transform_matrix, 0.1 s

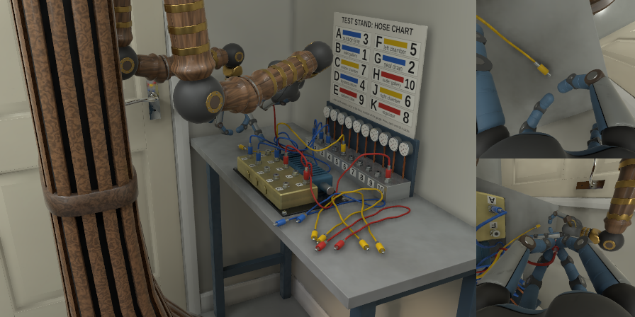R 444 154 1074, -21 80 -56, 59 56 59, 8, tips 0 -14 178, 14 0 179, 0 14 178, -13 0 178. L 438 370 889, 0 0 -100, -96 -28 0, 17, tips 0 19 163, 146 0 157, 0 -18 163, -146 0 158. Camera -202 -1204 1485, 35 86 -38, 92 -39 -3
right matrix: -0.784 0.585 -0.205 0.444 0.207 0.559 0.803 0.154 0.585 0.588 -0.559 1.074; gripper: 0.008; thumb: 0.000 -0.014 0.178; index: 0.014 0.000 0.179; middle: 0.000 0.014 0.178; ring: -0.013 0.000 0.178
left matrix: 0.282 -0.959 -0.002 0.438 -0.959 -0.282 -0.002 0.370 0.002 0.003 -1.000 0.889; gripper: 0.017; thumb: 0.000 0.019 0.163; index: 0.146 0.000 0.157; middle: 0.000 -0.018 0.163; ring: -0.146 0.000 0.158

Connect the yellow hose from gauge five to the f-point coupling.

right matrix: -0.784 0.585 -0.205 0.444 0.207 0.559 0.803 0.154 0.585 0.588 -0.560 1.074; gripper: 0.000; thumb: 0.000 0.006 0.165; index: -0.017 0.000 0.157; middle: 0.001 -0.015 0.158; ring: 0.015 0.000 0.157
left matrix: 0.249 -0.969 -0.003 0.439 -0.969 -0.249 -0.003 0.364 0.002 0.004 -1.000 0.884; gripper: 0.018; thumb: 0.000 0.018 0.162; index: 0.146 0.000 0.158; ring: -0.145 0.000 0.158
